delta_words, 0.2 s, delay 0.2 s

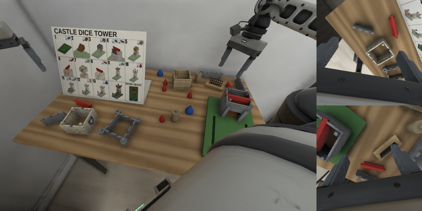R 305 275 451, -18 98 -10, -49 0 87, 79. L -423 204 311, 0 100 0, 83 0 56, 110. Base. Head -34 49. Camera 424, 0 75 66, 100 0 0

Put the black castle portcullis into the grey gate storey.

R left 3 down 24 away 36 tipaway 4 ccw 16 tipright 5 L right 0 B500500500
